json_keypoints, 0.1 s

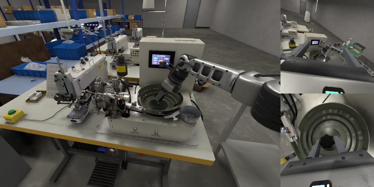R 641 -2 911, 18 42 -89, 91 -41 -1, 44. L 331 208 1326, 81 -58 -7, -57 -81 10, 110. Camera 128 14 1262, 82 13 -56, 16 -99 0
{"right": {"points": [618.8, -53.1, 1017.0, 611.7, 11.0, 910.9, 670.0, -15.4, 910.3]}, "left": {"points": [233.3, 277.7, 1334.5, 293.5, 155.3, 1332.3, 367.8, 261.0, 1318.9]}}

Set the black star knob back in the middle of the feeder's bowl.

{"right": {"points": [625.2, -53.0, 996.5, 621.5, 9.2, 890.5, 671.6, -11.1, 890.6]}, "left": {"points": [233.2, 277.7, 1334.5, 293.2, 155.1, 1332.4, 367.8, 260.8, 1319.1]}}
